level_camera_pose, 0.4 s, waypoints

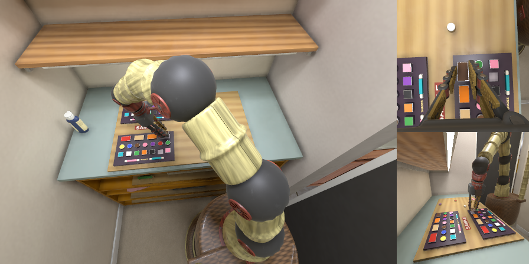R -169 712 467, 35 93 4, 10 0 -100, 28. Camera 780, 0 84 54, 100 0 0
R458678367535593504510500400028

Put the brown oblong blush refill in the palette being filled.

R458679367535593504510500400020
